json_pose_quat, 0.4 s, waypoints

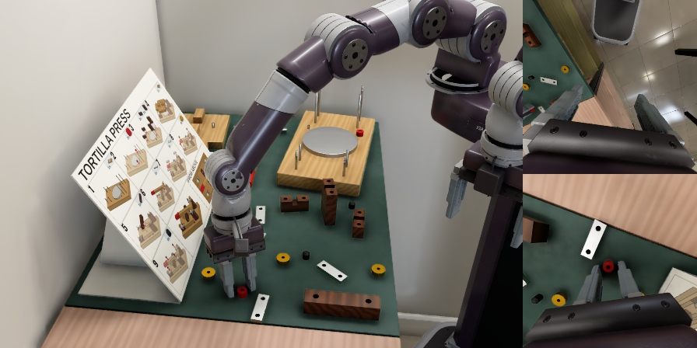R 579 -302 876, 7 16 -98, 91 -41 0, 31. L 351 14 1056, 0 0 -100, 0 100 0, 94. Base. Camera 1078 224 1602, -60 -57 -56, -68 73 -1
{"right": {"position": [0.579, -0.302, 0.876], "rotation": [0.048, -0.836, -0.541, -0.073], "gripper": 0.031}, "left": {"position": [0.351, 0.014, 1.056], "rotation": [0.000, 0.000, -1.000, 0.000], "gripper": 0.094}, "base": [0.000, 0.000, 0.000]}

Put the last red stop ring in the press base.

{"right": {"position": [0.578, -0.302, 0.875], "gripper": 0.000}, "left": {"position": [0.350, 0.014, 1.056]}, "base": [0.000, 0.000, 0.001]}
